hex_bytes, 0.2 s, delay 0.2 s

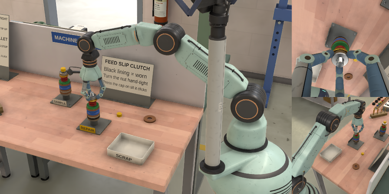R -230 841 1449, -1 100 -1, 51 1 86, 33, tips 0 -25 146, 20 14 146, -23 10 146. Base. Camera 1000, 0 50 86, 100 -1 0

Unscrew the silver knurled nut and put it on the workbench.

8067FE7FF7FF8015F7DEB800800800800800800800800800800800800
